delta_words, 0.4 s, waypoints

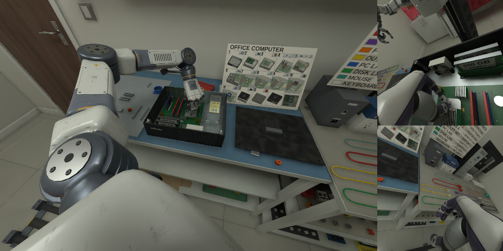R 454 322 -7, 0 100 0, 71 0 70, 37, tips 15 20 124, 24 73 125, 6 73 125, -10 40 66, -22 39 60. L 12 443 504, 2 100 0, -35 0 94, 5, tips 17 -32 124, 15 -61 125, 7 -45 63, -10 -42 56, -22 -42 51. Base. Head 45 48. Camera 508, 0 74 67, 100 0 0

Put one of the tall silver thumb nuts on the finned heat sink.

R near 1 ccw 1 open 1t500500500i500500500m500500500r500500500l500500500 L down 1 cw 57 tipleft 1 close 5t498489497i502511496m500500500r500500500l501500501 B500500500 E499500
